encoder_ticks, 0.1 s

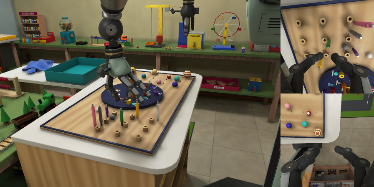R joints 141 67 -134 126 -83 17 -133, 409 -361 252, 0 0 -100, 10 -100 0, 31, tips 0 -25 145, 23 102 129, 0 23 146, -23 102 129. L joints 110 41 -128 103 -66 13 -41, 502 273 118, -8 1 -100, 98 -15 -8, 15, tips 0 17 145, 23 -102 129, 0 -16 147, -23 -102 129. Torso joints 759. Base. Camera 162 891 435, 36 -84 -40, -92 -38 -3
3653,2808,525,3481,1105,2242,538,31,0,-25,145,23,102,129,0,23,146,-23,102,129,3297,2520,592,3219,1297,2192,1584,15,0,17,145,23,-102,129,0,-16,147,-23,-102,129,759,0,0,2048

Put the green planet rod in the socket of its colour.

3652,2808,525,3480,1106,2242,537,31,0,-25,144,23,102,129,0,23,146,-23,102,129,3291,2529,585,3217,1301,2185,1572,15,0,17,145,23,-102,130,0,-15,146,-23,-102,130,760,0,0,2048
